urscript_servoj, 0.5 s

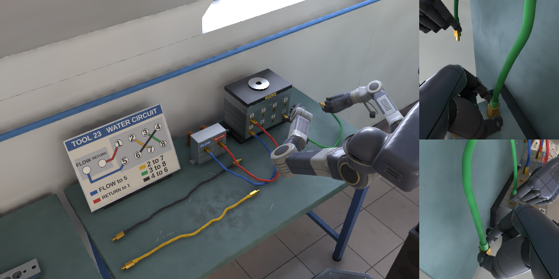R joints 37 29 -12 69 59 -73 -142, 613 -318 59, 81 -7 -58, 1 99 -12, 4, tips 16 34 124, 15 60 126, 7 46 63, -10 43 55, -22 42 51. L joints -1 57 -75 52 33 -25 -45, 660 -115 57, 80 7 -60, 0 99 12, 12, tips 17 -28 124, 16 -66 125, 6 -44 65, -10 -42 59, -22 -41 53. Torso joints 656. Base. Camera -323 1006 1220, 61 -43 -67, -58 -82 0
servoj([0.6375, 0.5112, -0.2153, 1.2070, 1.0302, -1.2766, -2.4721]) # right
rq_move(244) # right
set_thumb([0.016, 0.034, 0.124]) # right
set_index([0.015, 0.060, 0.126]) # right
set_middle([0.007, 0.046, 0.063]) # right
set_ring([-0.010, 0.043, 0.055]) # right
set_little([-0.022, 0.042, 0.051]) # right
servoj([-0.0132, 0.9886, -1.3135, 0.9095, 0.5688, -0.4443, -0.7878]) # left
rq_move(224) # left
set_thumb([0.017, -0.028, 0.124]) # left
set_index([0.016, -0.066, 0.125]) # left
set_middle([0.006, -0.044, 0.065]) # left
set_ring([-0.010, -0.042, 0.059]) # left
set_little([-0.022, -0.041, 0.053]) # left
set_torso([0.656])
set_base([0.000, 0.000, 0.0000])

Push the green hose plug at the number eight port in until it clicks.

servoj([0.6377, 0.5106, -0.2153, 1.2084, 1.0300, -1.2772, -2.4715]) # right
rq_move(255) # right
set_thumb([0.017, 0.049, 0.119]) # right
set_index([0.018, 0.044, 0.120]) # right
set_middle([0.007, 0.045, 0.062]) # right
set_little([-0.022, 0.042, 0.050]) # right
servoj([-0.0016, 0.9590, -1.3061, 0.9517, 0.5023, -0.4569, -0.7594]) # left
rq_move(221) # left
set_thumb([0.015, -0.028, 0.124]) # left
set_index([0.016, -0.067, 0.125]) # left
set_middle([0.006, -0.043, 0.072]) # left
set_ring([-0.010, -0.040, 0.065]) # left
set_little([-0.022, -0.040, 0.057]) # left
set_base([0.000, 0.000, -0.0003])
